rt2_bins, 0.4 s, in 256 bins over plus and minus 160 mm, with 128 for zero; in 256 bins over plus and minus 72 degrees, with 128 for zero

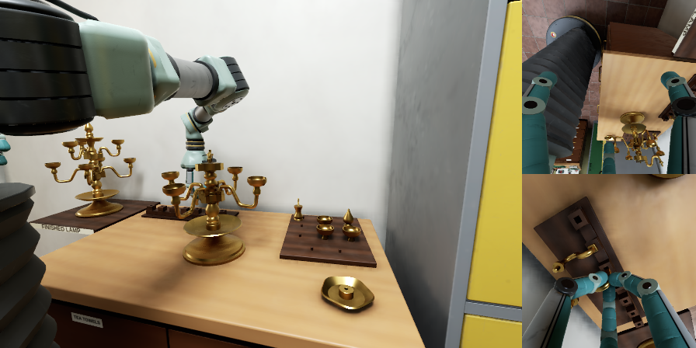R 596 -372 988, -2 5 -100, -2 100 5, 4, tips 0 -11 146, 7 4 145, -10 6 146. L 430 73 1153, -14 -28 -95, 99 4 -16, 142, tips 0 82 147, 71 -41 147, -71 -41 147. Base. Camera -235 -348 1198, 94 -28 -18, -29 -96 -2

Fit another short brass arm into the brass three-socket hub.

0 76 127 202 127 127 195 255 128 129 128 127 127 127 129 127 128 128 128 128 128 128 128 0 128 128 128 128 128 128 128 128 128 128 128 128
